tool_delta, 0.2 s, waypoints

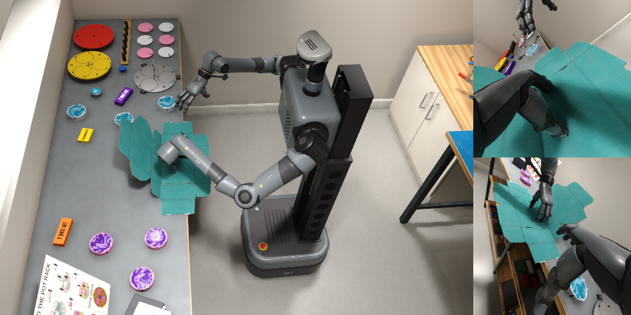R -114 1467 1453, -9 99 -10, -66 -13 -73, 96, tips 17 -36 107, 32 130 106, 6 131 107, -20 130 104. L -195 1540 1174, -1 100 2, 15 2 -99, 87, tips 17 5 123, 28 -98 125, 6 -100 125, -17 -98 121. Base. Camera 2408, 4 79 62, 100 -5 0

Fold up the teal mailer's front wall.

R520467519482502497500t499510509i499488510m500488510r501489509 L499498492498501499501t498501501i500498500m500501500r500498500 B500500500
